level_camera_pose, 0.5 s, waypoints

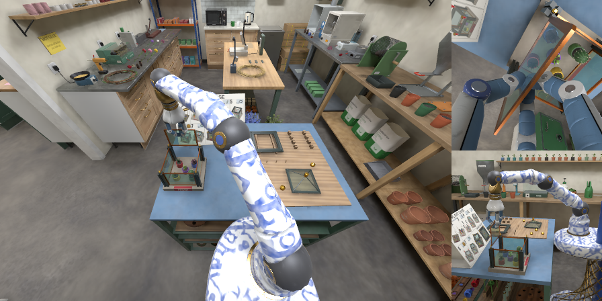R -212 475 523, 0 100 5, 0 5 -100, 0, tips 0 -10 147, 6 4 145, -5 4 145. Base. Head 0 49. Camera 1605, 0 75 66, 100 0 0
R447619381500600505500505400000t500500500i500500500m500500500 B500500500 E500500

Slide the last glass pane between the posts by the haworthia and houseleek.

R447622381500600505500505400007t500516491i483490487m518489486 E499500
